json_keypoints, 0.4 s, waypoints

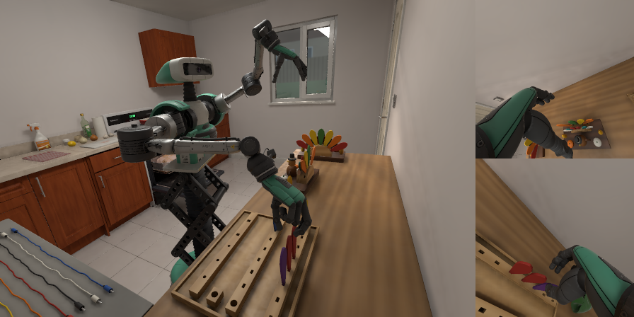R 503 -556 1046, -5 -19 -98, 96 -26 0, 29, tips 14 25 124, 24 69 125, 7 68 125, -10 41 66, -21 39 59. L 490 -40 1394, 0 0 -100, -100 0 0, 96, tips 15 12 123, 21 -106 124, 4 -106 125, -13 -107 122, -28 -104 102. Base. Camera 518 -1032 1402, -25 91 -33, 97 24 -8
{"right": {"points": [509.2, -532.6, 1163.8, 479.3, -549.5, 1046.2, 526.2, -562.4, 1046.2], "thumb": [14.5, 24.9, 124.2], "index": [23.9, 68.5, 125.2], "middle": [6.6, 68.5, 125.0], "ring": [-10.0, 40.6, 65.5], "little": [-21.5, 38.8, 59.3]}, "left": {"points": [490.7, -39.7, 1514.2, 432.4, -40.1, 1394.3, 548.4, -40.1, 1394.0], "thumb": [15.1, 12.0, 123.1], "index": [21.1, -105.7, 124.2], "middle": [4.0, -106.2, 125.3], "ring": [-12.5, -106.9, 121.6], "little": [-28.1, -104.4, 102.2]}, "base": [0.0, 0.0, 0.000]}

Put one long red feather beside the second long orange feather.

{"right": {"points": [512.0, -529.5, 1134.0, 487.6, -548.7, 1016.6, 523.9, -558.2, 1016.6], "thumb": [15.3, 31.1, 124.2], "index": [23.9, 61.8, 125.2], "middle": [6.6, 62.2, 125.0], "ring": [-10.0, 40.7, 65.5], "little": [-21.3, 39.1, 59.0]}, "left": {"points": [490.8, -39.9, 1514.1, 432.5, -40.3, 1394.2, 548.5, -40.3, 1393.9]}, "base": [-0.1, -0.1, 0.000]}
